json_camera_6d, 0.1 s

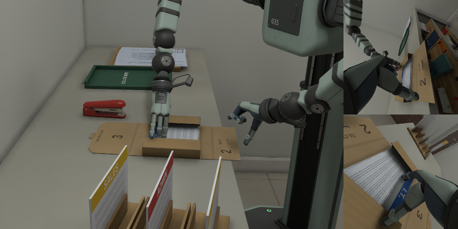R -24 47 1332, -3 88 47, -6 47 -88, 81, tips 8 -24 95, 18 92 103, 4 94 104, -16 127 74. L 185 40 1231, -50 71 50, 36 69 -63, 60, tips 13 10 103, 13 -89 104, 5 -37 63, -8 -33 55. Base. Camera 579, 3 -92 -38
{"right": {"position": [-0.024, 0.047, 1.332], "rotation": [0.998, 0.055, -0.038, -0.059, 0.466, -0.883], "gripper": 0.081, "thumb": [0.008, -0.024, 0.095], "index": [0.018, 0.092, 0.103], "middle": [0.004, 0.094, 0.104], "ring": [-0.016, 0.127, 0.074]}, "left": {"position": [0.185, 0.040, 1.231], "rotation": [0.791, 0.138, 0.596, 0.357, 0.688, -0.633], "gripper": 0.060, "thumb": [0.013, 0.010, 0.103], "index": [0.013, -0.089, 0.104], "middle": [0.005, -0.037, 0.063], "ring": [-0.008, -0.033, 0.055]}, "base": [0.000, 0.000, 0.000]}

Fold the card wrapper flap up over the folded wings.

{"right": {"position": [-0.029, 0.043, 1.343], "rotation": [0.994, 0.071, -0.078, -0.102, 0.465, -0.880], "gripper": 0.080, "thumb": [0.007, -0.023, 0.096], "index": [0.018, 0.093, 0.102], "middle": [0.004, 0.094, 0.104], "ring": [-0.015, 0.127, 0.075]}, "left": {"position": [0.185, 0.040, 1.231], "rotation": [0.791, 0.138, 0.595, 0.356, 0.687, -0.633], "gripper": 0.060, "thumb": [0.013, 0.010, 0.103], "index": [0.012, -0.089, 0.104], "middle": [0.005, -0.037, 0.063], "ring": [-0.009, -0.034, 0.056]}, "base": [-0.002, -0.005, 0.036]}
